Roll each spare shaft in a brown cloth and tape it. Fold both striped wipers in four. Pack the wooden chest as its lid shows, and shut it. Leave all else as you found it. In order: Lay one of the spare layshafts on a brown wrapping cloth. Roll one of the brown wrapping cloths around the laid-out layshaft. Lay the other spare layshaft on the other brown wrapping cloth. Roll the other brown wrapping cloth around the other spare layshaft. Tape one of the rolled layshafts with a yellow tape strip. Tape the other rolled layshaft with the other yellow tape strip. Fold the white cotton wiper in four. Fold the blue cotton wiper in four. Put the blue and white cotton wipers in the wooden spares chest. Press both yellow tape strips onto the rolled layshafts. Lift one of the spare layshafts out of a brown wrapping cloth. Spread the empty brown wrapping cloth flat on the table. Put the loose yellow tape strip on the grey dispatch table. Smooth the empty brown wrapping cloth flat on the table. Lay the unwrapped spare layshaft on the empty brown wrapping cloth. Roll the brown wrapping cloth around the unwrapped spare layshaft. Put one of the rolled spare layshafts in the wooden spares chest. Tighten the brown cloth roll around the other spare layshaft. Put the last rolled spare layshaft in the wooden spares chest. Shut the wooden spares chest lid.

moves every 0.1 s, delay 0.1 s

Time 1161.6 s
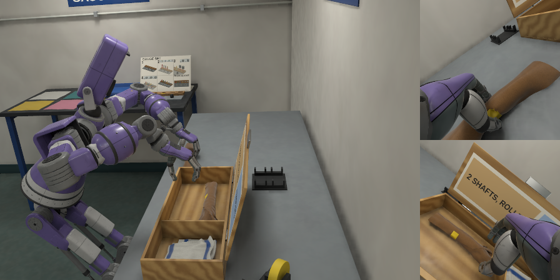C522 R468650542505600499600495498052t515513624i521580625m504580626r488580622e383618496 L463689674499600495401500517030t518482625i520436627m503439626r486441623e397625741

L501486499
L500488499
L500490499
L500492500
L500489500
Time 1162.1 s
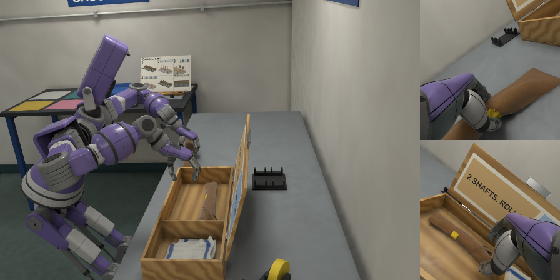C522 R468650542505600499600495498052t515513624i521580625m504580626r488580622e383617496 L464685674499600495401500517029t518482625i519435627m503439626r487442622e396624741

hold
Lt501460487i500524491m501513495
hold
hold
Li502525491
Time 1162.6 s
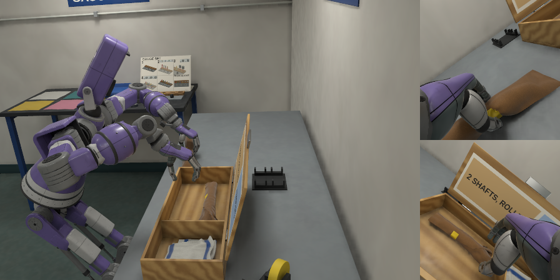C522 R468650542505600499600495498052t515513624i521580625m504580626r488580622e383617496 L464684674499600495402500517029t518482625i518436626m503440627r487442622e396624741

L499496499
Lt501459487
hold
Lm501513494
Lt500459486
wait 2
Lm502514494
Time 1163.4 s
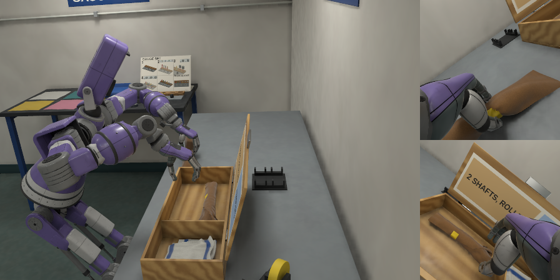C522 R468650542505600499600495498052t515513624i521580625m504580626r488580622e383618496 L464684674499600495402500517029t519481625i520435627m503440627r487442622e396624741

hold
hold
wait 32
L499498500
L499500500
L499502500
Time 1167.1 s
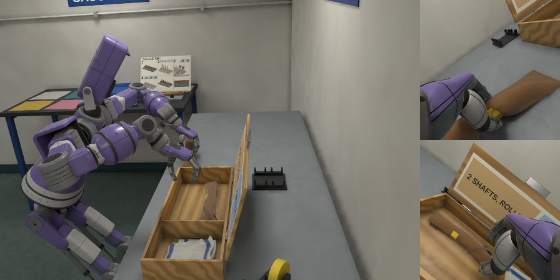C522 R468650542505600499600495498052t515513624i521580625m504580626r488580622e383618496 L464684674499600495401500517029t519481625i520435627m504440627r487442622e396624741

L500504500
L500505500
L500505500
L500504500
L499503500
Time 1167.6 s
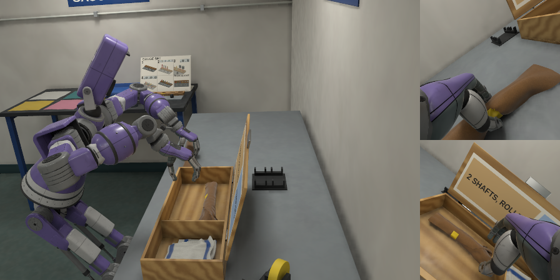C522 R468650542505600499600495498052t515513624i521580625m504580626r488580622e383618496 L464688674499600494402500517029t519481625i520436627m504440627r487441623e396625741

hold
L500498500
hold
hold
L500501500t500462488m501513494
Lt499468491i500517494m500506496r501501499
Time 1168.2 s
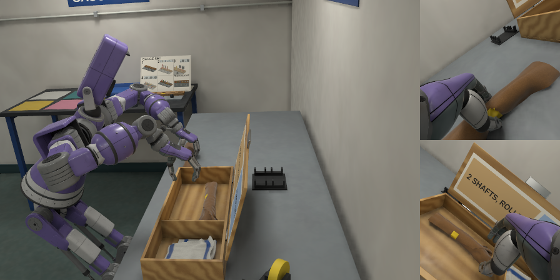C522 R468650542505600499600495498052t515513624i521580625m504580626r488580622e382618496 L464689674499600494402500517028t519481625i520436627m504440627r487441623e397625741

Lt497488497i501499498m500490500r501488500
Lt496504499i501485499m500483500r501482499
L500500500t496508499i501483498m500479499
Lt497510500i500484499m501483499r500490499
Lt499506500i500493500m500493499r500492500
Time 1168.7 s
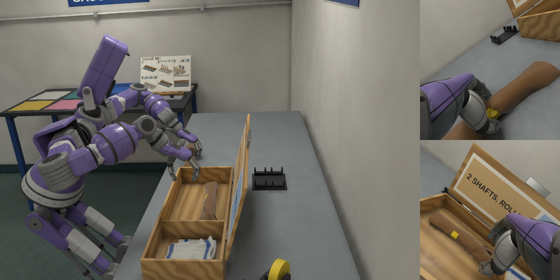C522 R468650542505600499600495498052t515513624i521580625m504580626r488580622e382617496 L464689674500600495402501517048t515485624i521421625m504422626r488424622e397625741

Lt500501500i500499500
Li500502500m500502500r500497500
Li500502500
hold
hold
L499500497
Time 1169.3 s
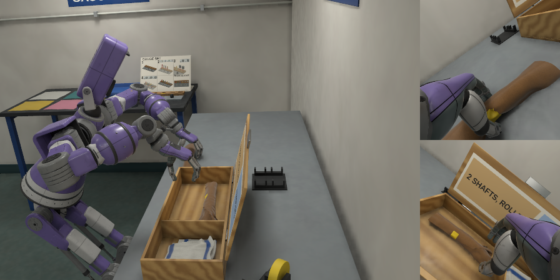C522 R468650542505600499600495498052t515513624i521580625m504580626r488580622e383618496 L464689674499600495401500517054t515488624i521419625m504419625r488418622e397625741

L498500493500499500500
L498500491e510495497
L498500492500499500500
L499500495
hold
